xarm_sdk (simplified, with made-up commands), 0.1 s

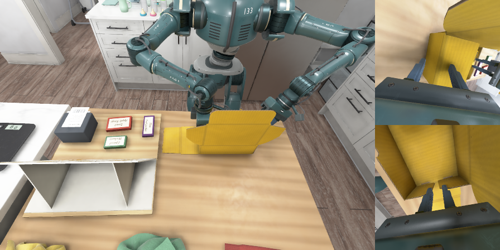R 495 -99 81, 1 -1 -100, 100 5 1, 24. L 469 139 95, 24 -50 -83, 7 -84 53, 58. Base. Camera 954 -128 660, -64 -4 -77, -7 100 2
right.set_servo_cartesian([495.3, -98.7, 80.8, 179.5, 0.6, 92.9])
right.set_gripper_position(183)
left.set_servo_cartesian([468.7, 139.2, 95.0, 147.5, -9.4, 10.6])
left.set_gripper_position(449)
base.move(0.0, 0.0, 0.0)

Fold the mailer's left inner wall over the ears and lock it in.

right.set_servo_cartesian([494.2, -101.5, 64.8, 180.6, 1.0, 92.9])
right.set_gripper_position(113)
left.set_servo_cartesian([475.1, 116.8, 78.3, 150.0, -13.6, 12.5])
left.set_gripper_position(403)
base.move(-0.1, 0.0, 0.0)
